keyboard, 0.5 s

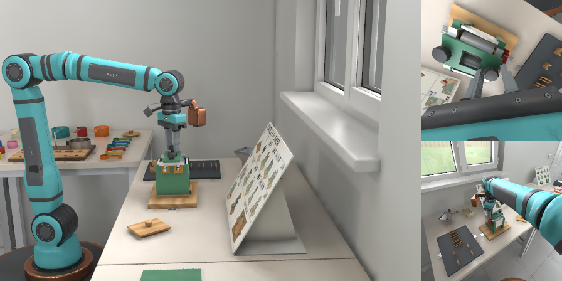R -140 429 1650, 1 100 0, -62 1 79, 35. Camera 586, 0 24 97, 100 2 0

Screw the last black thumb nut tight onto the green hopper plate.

> q58
